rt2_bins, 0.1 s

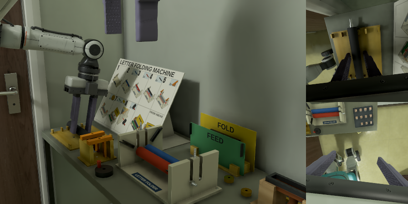R 299 -280 1117, 0 0 -100, -42 -91 0, 128. L 576 245 769, -20 5 -98, 96 -20 -20, 39. Base. Camera -12 -613 1140, 71 65 -27, 68 -74 0

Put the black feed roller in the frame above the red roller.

0 128 128 128 128 128 128 0 128 128 128 128 128 128 226 128 128 128
